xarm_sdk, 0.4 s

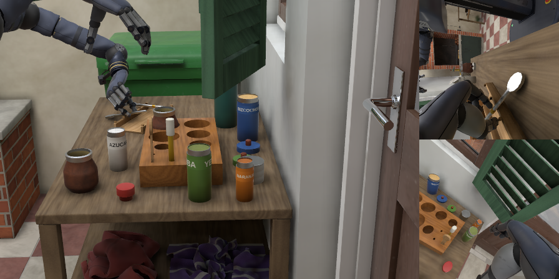R 495 -119 1082, 0 0 -100, 100 0 0, 96, tips 15 -12 123, 21 106 124, 4 106 125, -13 107 122, -28 104 102. L 449 438 767, 59 -35 -72, 51 86 0, 9, tips 15 -30 124, 16 -64 125, 7 -44 73, -10 -40 63, -21 -39 58. Base. Camera 660 -1322 1321, 2 94 -35, 100 -3 -1
right.set_servo_cartesian([494.8, -119.1, 1082.0, -180.0, 0.0, 90.0])
right.set_gripper_position(850)
right.move_thumb(14.9, -12.1, 123.0)
right.move_index(21.1, 105.7, 124.2)
right.move_middle(4.0, 106.3, 125.3)
right.move_ring(-12.5, 106.7, 121.6)
right.move_little(-28.1, 104.4, 102.2)
left.set_servo_cartesian([448.6, 438.4, 766.9, -179.8, 43.7, 149.7])
left.set_gripper_position(82)
left.move_thumb(15.1, -29.7, 124.2)
left.move_index(15.5, -64.3, 125.3)
left.move_middle(6.6, -43.6, 72.7)
left.move_ring(-9.5, -39.8, 63.5)
left.move_little(-21.3, -39.2, 57.8)
base.move(0.0, 0.0, 0.0)

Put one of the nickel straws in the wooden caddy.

right.set_servo_cartesian([494.7, -119.2, 1082.0, -180.1, 0.0, 90.0])
right.move_thumb(14.9, -12.0, 123.1)
left.set_servo_cartesian([447.6, 439.4, 771.7, -179.8, 43.7, 149.7])
left.set_gripper_position(103)
left.move_thumb(15.1, -28.5, 124.3)
left.move_index(15.4, -65.3, 125.4)
left.move_middle(6.6, -43.6, 74.2)
left.move_ring(-9.5, -39.8, 66.1)
left.move_little(-21.2, -39.3, 59.6)
base.move(0.1, 0.0, 0.0)
